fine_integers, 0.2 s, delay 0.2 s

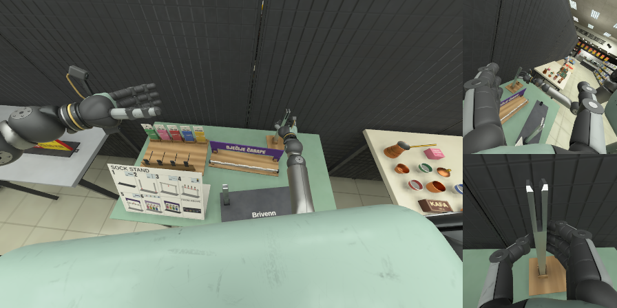R 686 -360 215, 94 -16 -31, -16 -99 2, 12, tips 0 -15 144, 23 14 146, 0 14 146, -23 14 147. L 455 158 597, 29 -95 -7, -88 -30 38, 126, tips 0 76 145, 23 -74 147, 0 -74 147, -23 -74 147. Base. Head -6 59. Camera 122 -6 866, 51 -5 -86, -10 -99 0
68605,-36014,21514,24479,-1862,17766,1151,0,-1486,14405,2303,1438,14608,0,1435,14630,-2303,1410,14683,45545,15818,59695,15948,-7589,11107,12610,0,7575,14486,2303,-7409,14652,0,-7409,14652,-2303,-7409,14652,0,0,0,-1043,10303

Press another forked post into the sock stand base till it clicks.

66832,-36264,30356,25299,330,18589,0,0,1810,12328,2303,-378,13823,0,-415,13848,-2303,-793,13685,45494,15891,59705,15948,-7602,11118,12610,0,7575,14486,2303,-7410,14652,0,-7409,14652,-2303,-7409,14652,0,1,0,-1043,10303
